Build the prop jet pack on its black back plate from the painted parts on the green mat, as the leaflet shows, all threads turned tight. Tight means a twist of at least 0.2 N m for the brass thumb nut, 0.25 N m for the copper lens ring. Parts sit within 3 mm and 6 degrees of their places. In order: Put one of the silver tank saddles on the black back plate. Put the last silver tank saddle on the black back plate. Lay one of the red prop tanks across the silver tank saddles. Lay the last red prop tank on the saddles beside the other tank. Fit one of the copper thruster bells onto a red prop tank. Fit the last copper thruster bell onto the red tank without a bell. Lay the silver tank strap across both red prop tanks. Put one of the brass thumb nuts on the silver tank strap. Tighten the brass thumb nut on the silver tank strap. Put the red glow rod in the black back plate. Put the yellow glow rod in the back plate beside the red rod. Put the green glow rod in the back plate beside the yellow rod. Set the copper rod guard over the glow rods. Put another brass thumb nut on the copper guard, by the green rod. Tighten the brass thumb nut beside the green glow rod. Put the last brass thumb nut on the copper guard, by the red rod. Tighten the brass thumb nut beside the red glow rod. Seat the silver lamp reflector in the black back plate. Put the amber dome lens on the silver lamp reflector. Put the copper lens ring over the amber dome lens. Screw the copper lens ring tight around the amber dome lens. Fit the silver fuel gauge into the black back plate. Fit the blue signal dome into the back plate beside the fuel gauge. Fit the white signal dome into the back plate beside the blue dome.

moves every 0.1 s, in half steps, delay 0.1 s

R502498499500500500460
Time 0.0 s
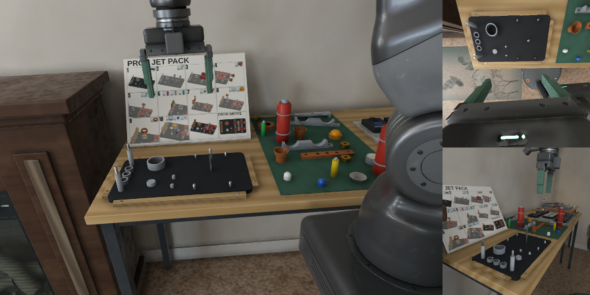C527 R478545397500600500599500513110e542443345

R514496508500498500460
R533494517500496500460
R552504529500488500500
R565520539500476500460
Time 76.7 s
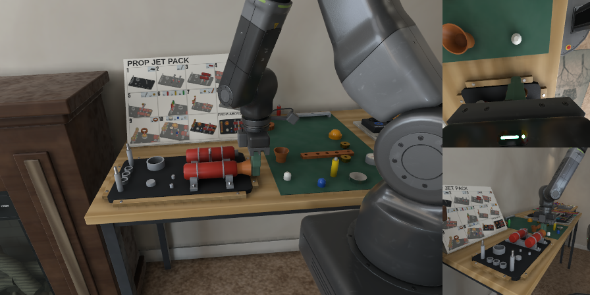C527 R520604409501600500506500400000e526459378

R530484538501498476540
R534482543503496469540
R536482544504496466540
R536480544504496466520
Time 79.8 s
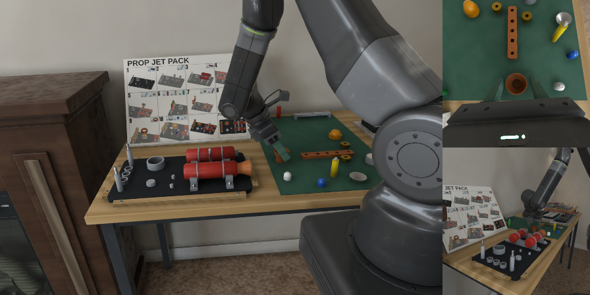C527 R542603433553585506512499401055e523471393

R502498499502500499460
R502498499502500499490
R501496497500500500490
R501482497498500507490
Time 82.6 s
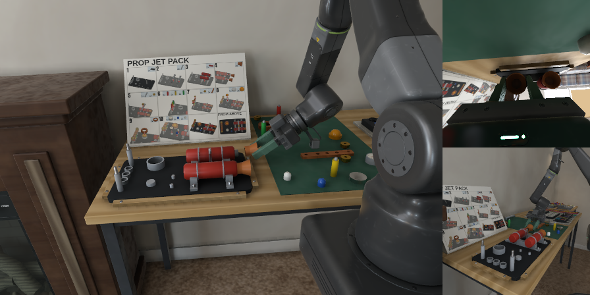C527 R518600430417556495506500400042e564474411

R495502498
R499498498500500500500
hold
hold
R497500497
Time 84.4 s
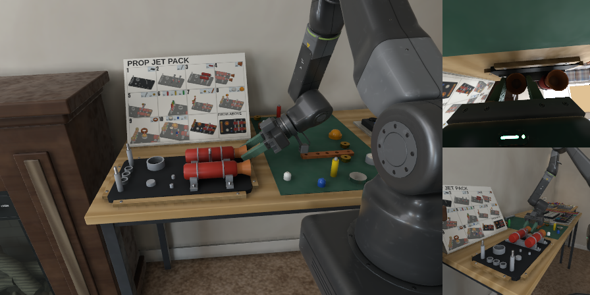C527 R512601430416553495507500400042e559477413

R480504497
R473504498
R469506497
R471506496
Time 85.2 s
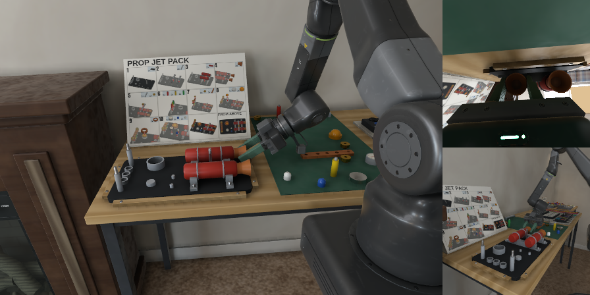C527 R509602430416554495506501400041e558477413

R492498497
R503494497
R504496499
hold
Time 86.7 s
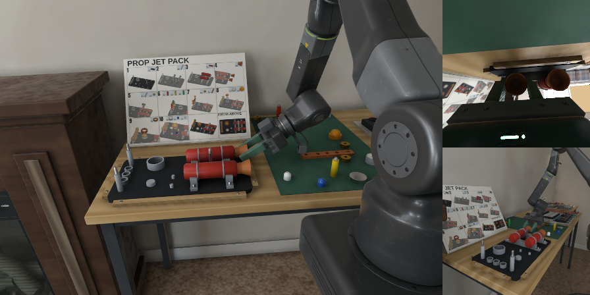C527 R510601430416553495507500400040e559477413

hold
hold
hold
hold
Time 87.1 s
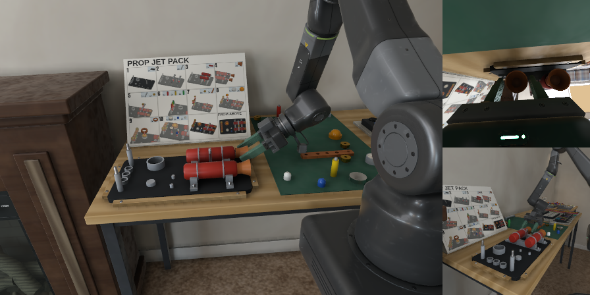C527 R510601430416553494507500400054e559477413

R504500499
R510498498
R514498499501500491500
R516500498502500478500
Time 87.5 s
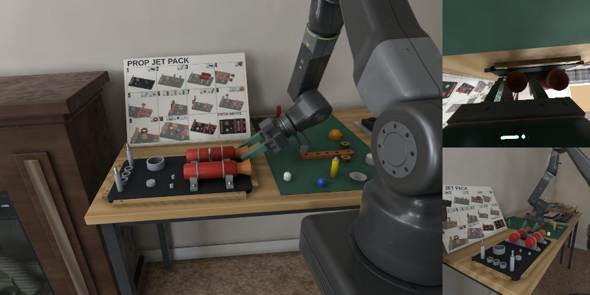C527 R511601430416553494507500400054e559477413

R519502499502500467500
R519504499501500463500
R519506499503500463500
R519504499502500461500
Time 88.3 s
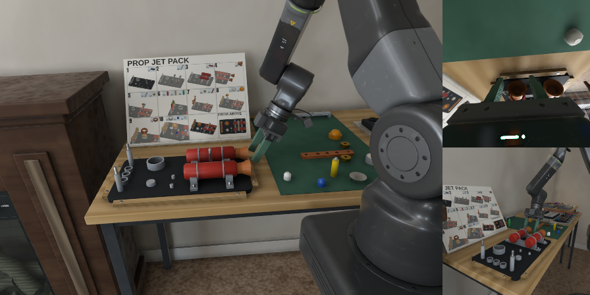C527 R520602430456590496507499400054e548463397

R504508499503500463500
R501506497504500460500
R499506498504502460500
R497506499503502463500
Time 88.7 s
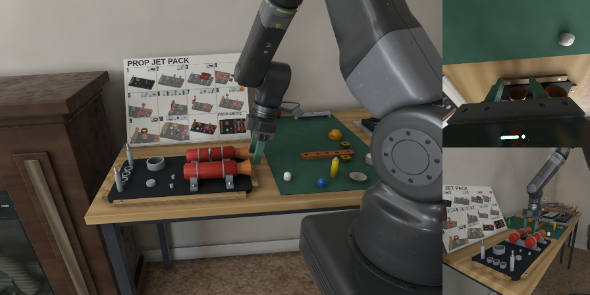C527 R520604430483599499507500400054e537462391

R497504499502500471500
R499502498503500486500
hold
hold
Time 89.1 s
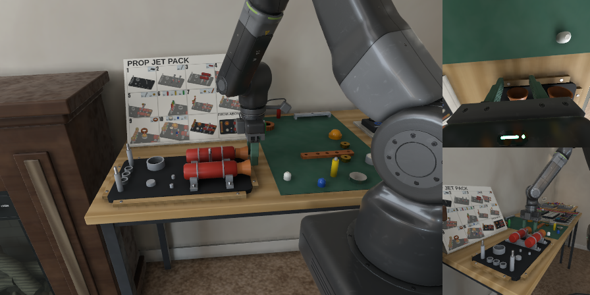C527 R520605430500600500506500400054e529464389

hold
R502498499500500500460
R502498499500500500460
R502498499500500500460
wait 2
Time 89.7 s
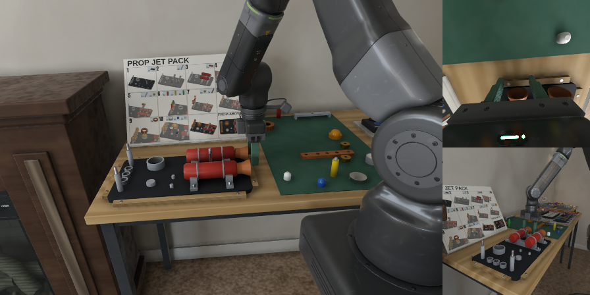C527 R520605430500600500506500400046e529464389

R501498497500500500464
hold
hold
hold
hold
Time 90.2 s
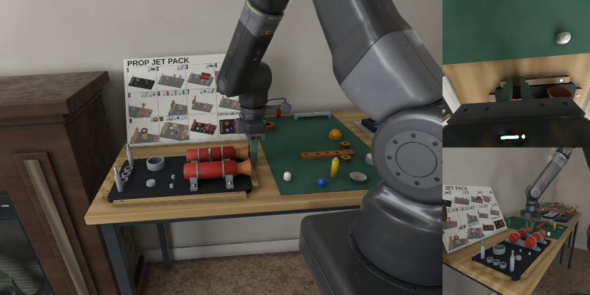C527 R520605430500600500506500400014e529464389

hold
hold
R499500498
R497502499
R493502498
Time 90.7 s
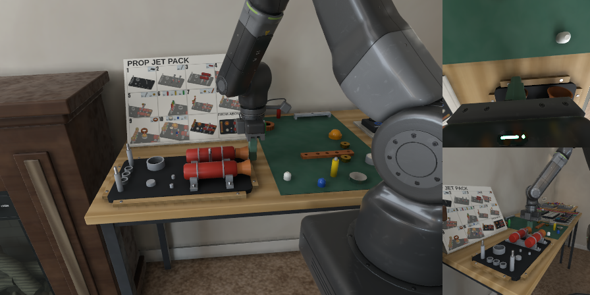C527 R519605430500600500506500400000e529464389

R493496498
R493494498
R490496497
R489498498
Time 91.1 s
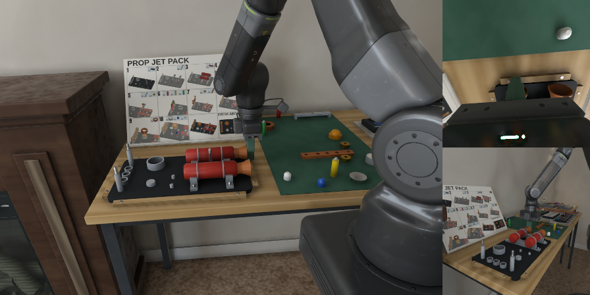C527 R518605430500600500506500400000e528464388

R485500500
R483500500
R479502502
R478502500
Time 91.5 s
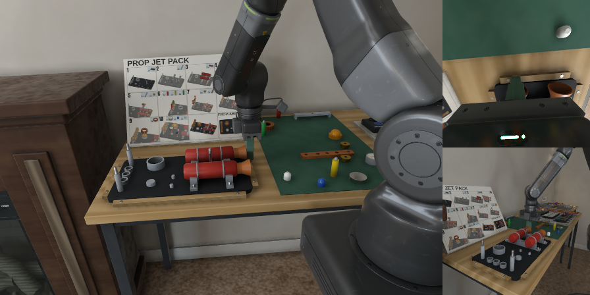C527 R517605430500600500506500400000e528465388

hold
hold
R479502502501500502500
hold
hold
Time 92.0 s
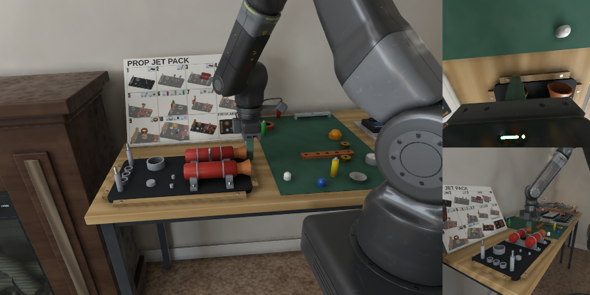C527 R517605430500600499505499400000e527465388

R475502501
hold
R475502501
hold
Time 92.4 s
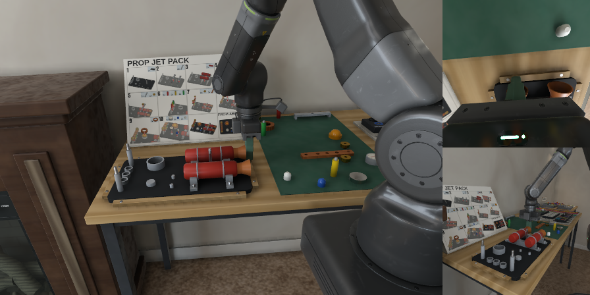C527 R517605430500600499505499400000e527465388

hold
R489502500
R503500501
R513498499
R519496499
R516496498
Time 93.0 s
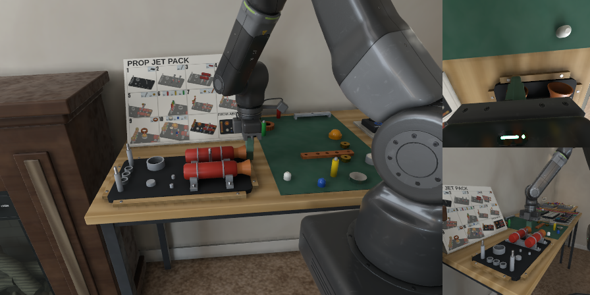C527 R517605430499600500506500400000e528464388

hold
hold
hold
R513484512500500500533
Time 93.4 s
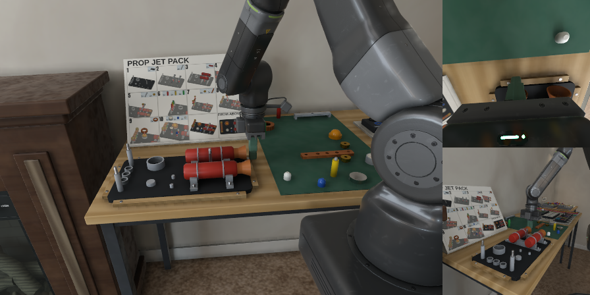C527 R520604430500600500506500400000e530464388

R527472530
R543472550
R556480566
R561488575
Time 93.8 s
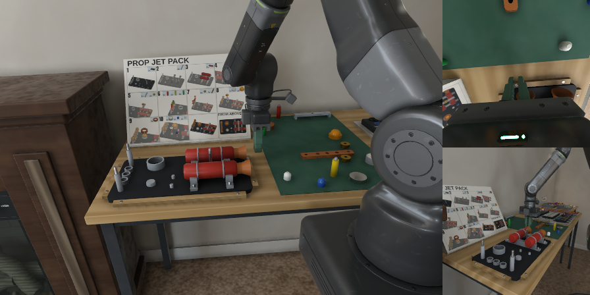C527 R525600437500600500506500400019e535462390

R565492578
R565494578
R565496578
R565498578
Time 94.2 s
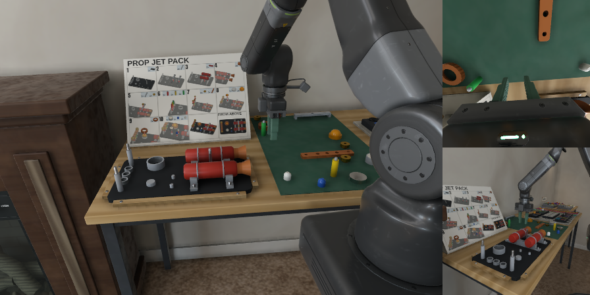C527 R537598452499600499506499400033e543466398

R565496578
R565496578
R565496578
R565496578
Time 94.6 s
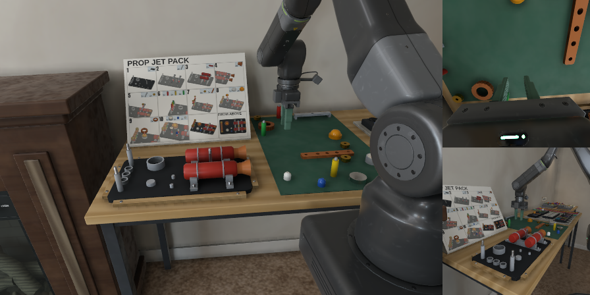C527 R551598470499600499506499400033e551472408

R565496578
R563498579
R562498577
R564498576
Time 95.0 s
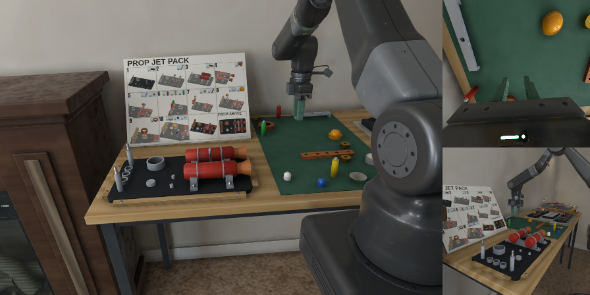C527 R565597488499600499506499400033e559482417

R564498576
R561502575
R555508569
R541516550
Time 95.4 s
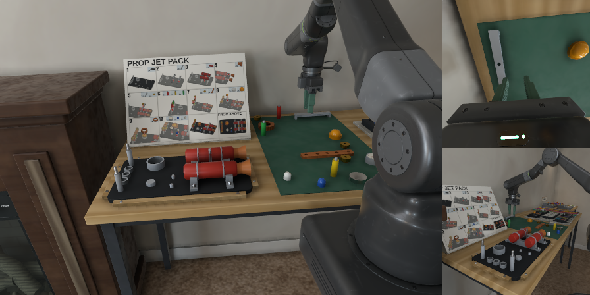C527 R580597507499600499506499400033e567495426

R526520528
R511512513
hold
hold
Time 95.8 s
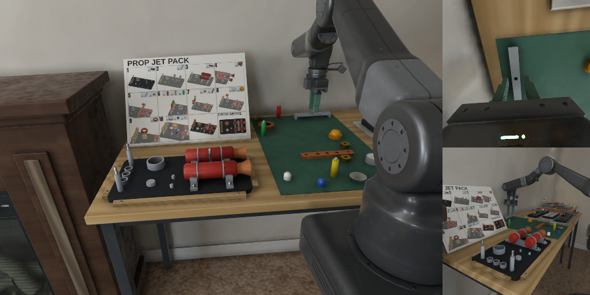C527 R587601515499600499506499400033e570506432

hold
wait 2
R497498497
R495498498
hold
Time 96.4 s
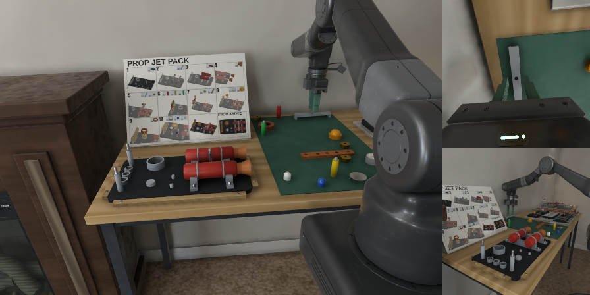C527 R587601515500600500506500400033e570506431

hold
hold
R500514496
R500528496
R499528498
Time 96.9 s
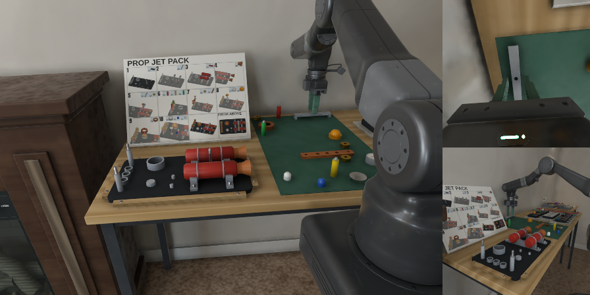C527 R586602515500600500506500400033e570506432

R499518498
R499508498502502499500
hold
hold
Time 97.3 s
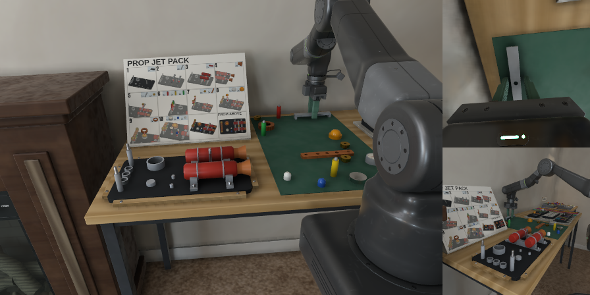C527 R586607515500600500505500400033e570508433

R499498498500500500467
hold
hold
hold
hold
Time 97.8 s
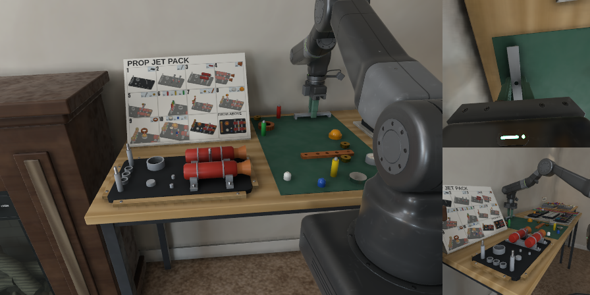C527 R586607515500600500505500400019e570508433

hold
R499494498
R499476496
R492456490500498500500
R471446470500492500500
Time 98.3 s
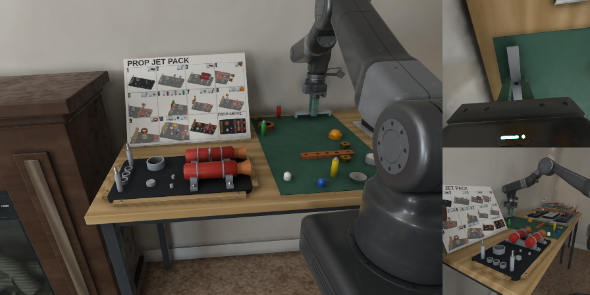C527 R586604515500600500505500400018e570507432

R450446449500484500500
R437456437500474500500
R430470431500466500500
R427482428499464498500
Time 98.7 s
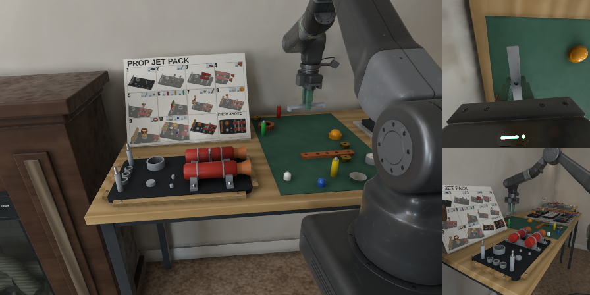C527 R575594504500600501520501402018e565492424

R426486426498464501500
R427490428498462501500
R429490427500462500500
R429490427500464500500
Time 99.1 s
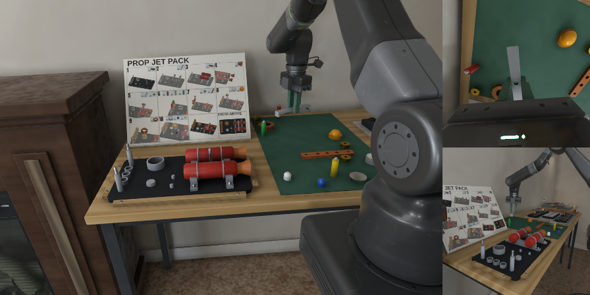C527 R559592488500600500547500412018e556479414

R429490427498464501500
R427490428498462501500
R427490428500462500500
R429490427500464500500
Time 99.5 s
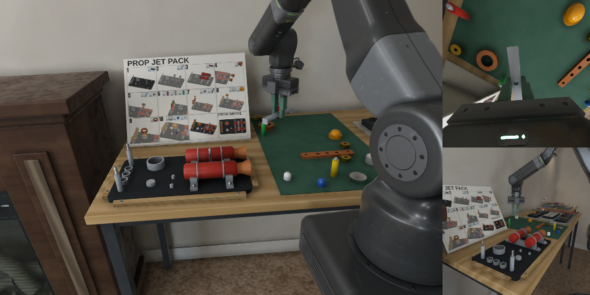C527 R543590472500600500570500429018e548470404

R429490427498464501500
R429490427498464501500
R429490427500464500500
R429490427500462500500
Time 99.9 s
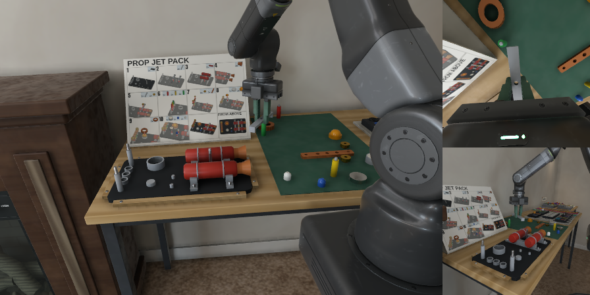C527 R527588456501600500587500451018e541463394

R429490429498462501500
R429490429498464501500
R429490427501464502500
R429492427501464502500
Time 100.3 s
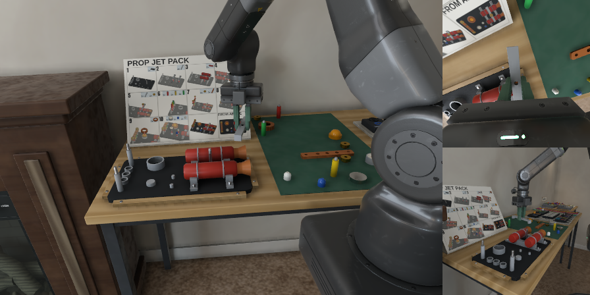C527 R511586440501600500598499478018e534459383

R429494427498464501500
R429496429498470501500
R435502433500480500500
R453510450500488500500
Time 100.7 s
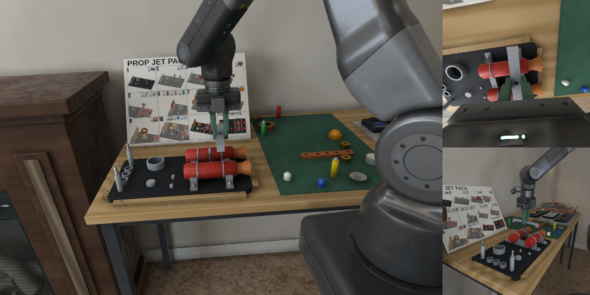C527 R495585424501600500600499502018e527456373

R471516469
R488512485
hold
hold
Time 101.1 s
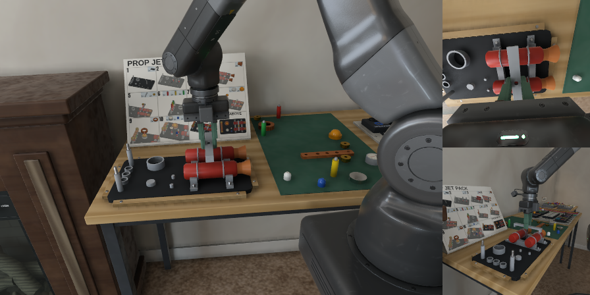C527 R489588418501600500600499506018e522457370

hold
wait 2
R504500500
hold
R504498499
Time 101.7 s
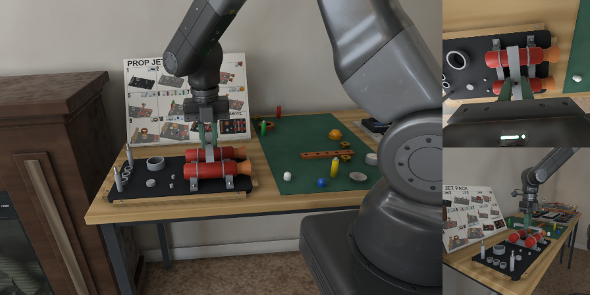C527 R490588418501600500600499506018e522457370

hold
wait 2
R502502499
R502506499
R502508499498500501500
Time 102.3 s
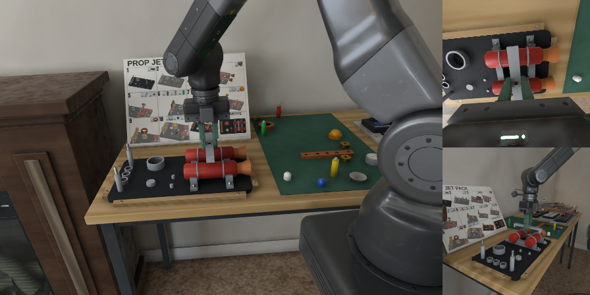C527 R490588418501600500600499506018e522457370

R504510499
R504510499
R502510499
R502510499
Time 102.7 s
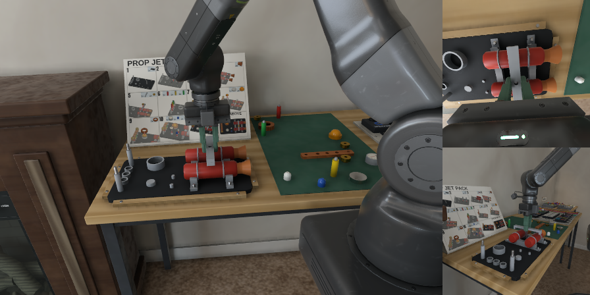C527 R490591418500600499600500506018e521459372

R502510499
R502508499
R502508499
R502508499
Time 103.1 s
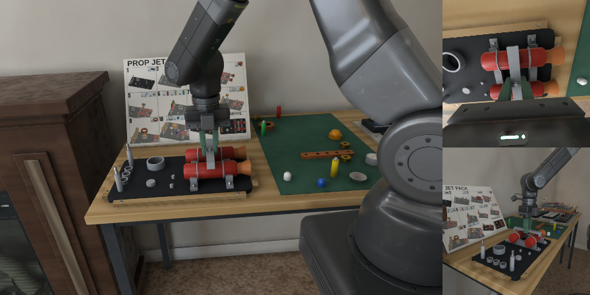C527 R490593418501600499600499506018e520460373

R504512499
R502498499
hold
hold
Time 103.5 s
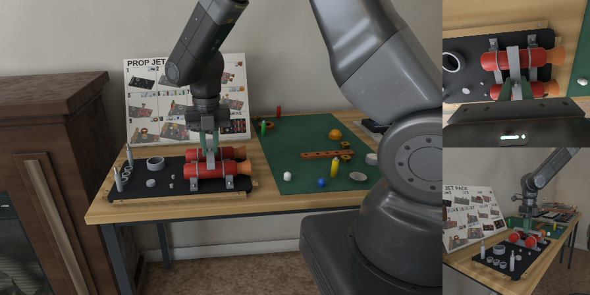C527 R490593418500600499600500506018e520460373

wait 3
R502500499
R503502501
R504504500
hold
R506504498
R505504496
R502504495
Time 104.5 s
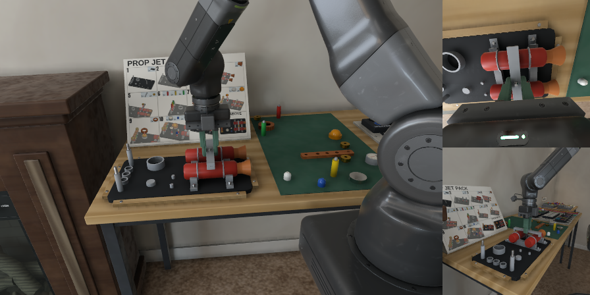C527 R490594418500600499600500506018e520460373

R500504496
R499504498
hold
hold
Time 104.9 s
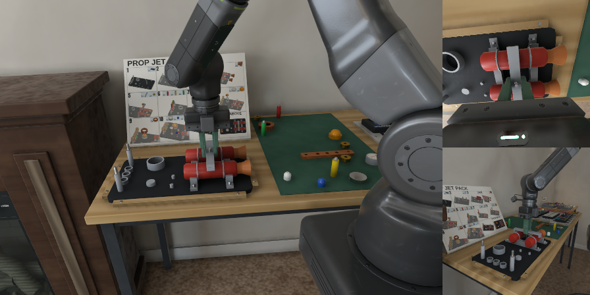C527 R490594418501600499600499506018e519461373

R504498499
hold
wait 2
R502500499
R502504499
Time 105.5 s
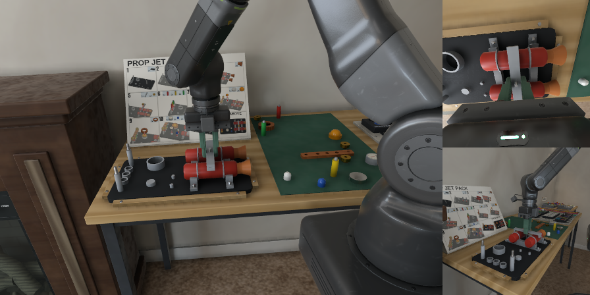C527 R490594418501600499600500506018e519460373

R502506499
R504504499
hold
hold
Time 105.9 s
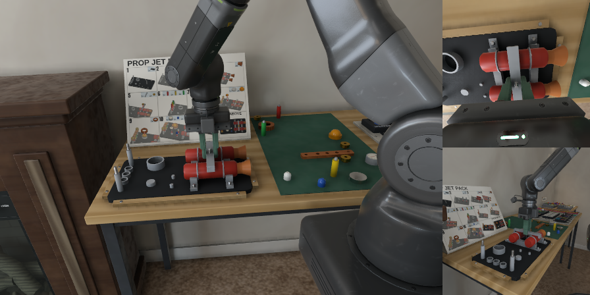C527 R490595418500600499600500506018e519461373

hold
R502500499498502501521
hold
hold
hold
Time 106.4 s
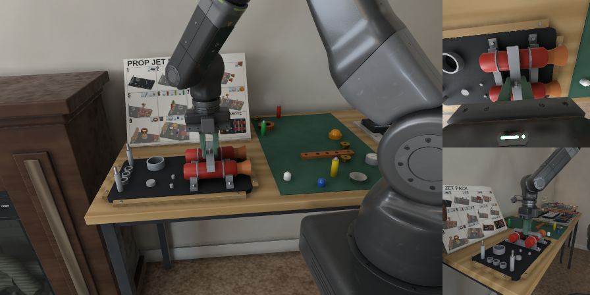C527 R490595418500600499600500505018e519461374

hold
hold
R504490499
R506466500502498499500
R524450501
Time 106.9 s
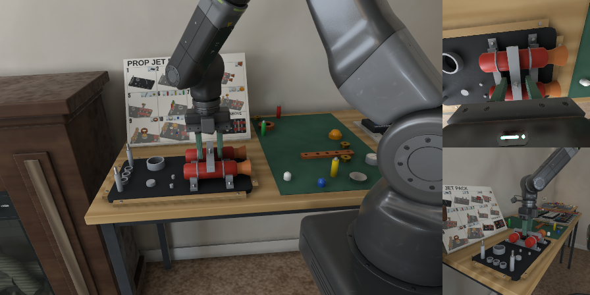C527 R490595418500600499600500505039e519461373

R559454503
R591472507500498500500
R604490509
R606504508500498500500
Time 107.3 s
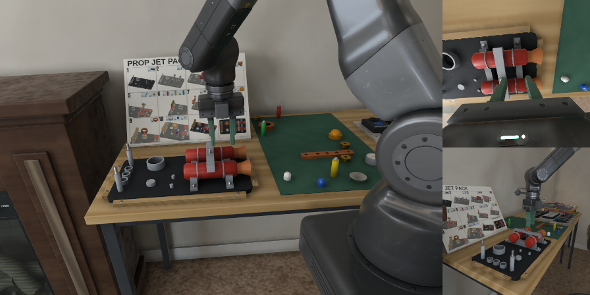C527 R502586420500600500600500507039e529454370

R606512508
R608514507500498500500
R608514507
R606514508502498499500
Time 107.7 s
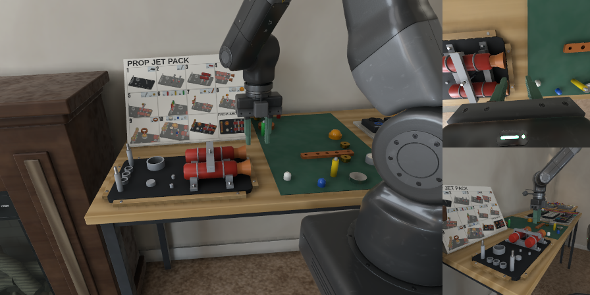C527 R525588422500600499600500508039e539452374

R607514510501496497500
R607514510
R606516508500498500500
R606516508
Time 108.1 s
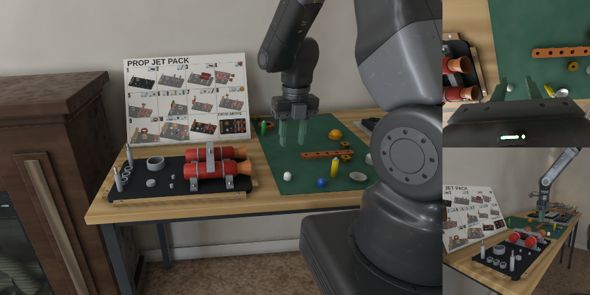C527 R548591424500600499599500510039e549452380

R606516508502498499500
R604518509
R600522508501498497500
R586524507
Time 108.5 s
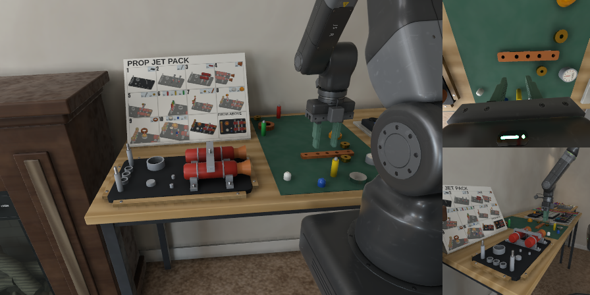C527 R571595426499600500599501511039e561454386

R560528505
R536526503
hold
R502502499
